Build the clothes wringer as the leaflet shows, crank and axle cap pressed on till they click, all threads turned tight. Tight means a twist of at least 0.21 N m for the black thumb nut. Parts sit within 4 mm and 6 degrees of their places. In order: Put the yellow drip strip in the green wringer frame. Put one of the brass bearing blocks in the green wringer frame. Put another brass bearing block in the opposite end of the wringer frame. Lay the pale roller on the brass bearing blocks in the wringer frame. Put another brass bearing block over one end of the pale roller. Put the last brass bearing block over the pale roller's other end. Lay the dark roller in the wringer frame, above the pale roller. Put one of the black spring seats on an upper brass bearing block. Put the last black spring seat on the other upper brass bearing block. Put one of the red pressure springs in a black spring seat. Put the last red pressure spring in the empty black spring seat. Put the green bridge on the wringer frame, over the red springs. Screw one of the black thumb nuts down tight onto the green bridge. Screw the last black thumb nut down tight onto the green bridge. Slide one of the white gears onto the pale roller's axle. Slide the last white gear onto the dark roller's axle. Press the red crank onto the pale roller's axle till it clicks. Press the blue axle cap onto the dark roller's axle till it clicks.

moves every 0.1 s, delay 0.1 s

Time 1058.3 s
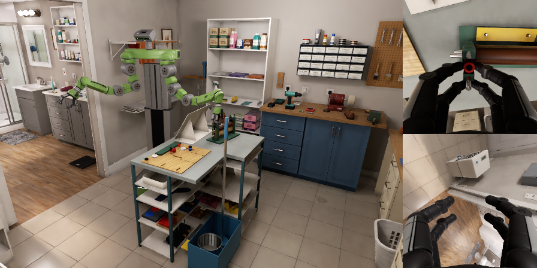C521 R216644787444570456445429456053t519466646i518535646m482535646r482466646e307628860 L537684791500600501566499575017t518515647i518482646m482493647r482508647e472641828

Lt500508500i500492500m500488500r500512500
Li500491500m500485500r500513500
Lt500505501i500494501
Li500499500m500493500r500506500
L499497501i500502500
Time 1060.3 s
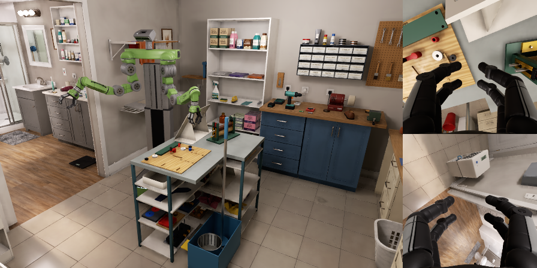C521 R216644788444571456445429456053t519466646i518535646m482535646r482466646e307628860 L483677766501600500580499561028t518522647i518478646m482478646r482522646e444642826

L456534480499504501500
L462543483500504501500
L467548485500504501500
L470549487499503501500
L475541489499502501500
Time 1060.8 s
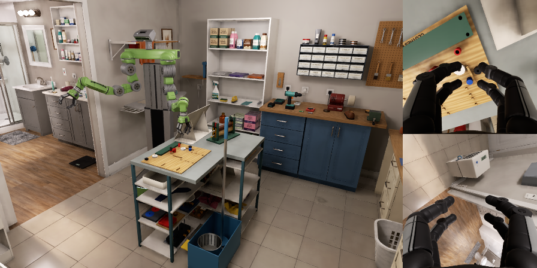C521 R216645787444571456445429456053t519466646i518535646m482535646r482466646e307628860 L465696757501600501583499555028t518522647i518478646m482478646r482522646e438653826

L483528493499502500500
L491515497
hold
hold
L501499500
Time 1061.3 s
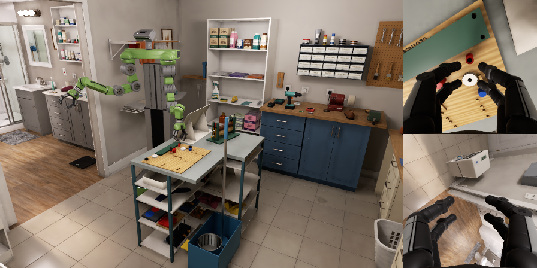C521 R215645788444571456445429456053t519466646i518535646m482535646r482466646e307628860 L458707754501600500585499553028t518522647i518478646m482478646r482522646e435658827

hold
L501502500
L501505500
L501511500499500501500
L501517500
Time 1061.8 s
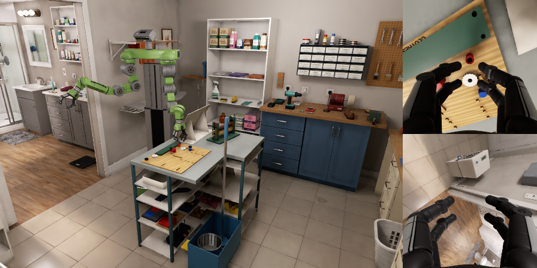C521 R215645788444571456445429456053t519466646i518535646m482535646r482466646e307628860 L458709754500600500585500553028t518522647i518478646m482478646r482522646e435658827

L501520501
L500519501
L500514500
L500508500
L501503501
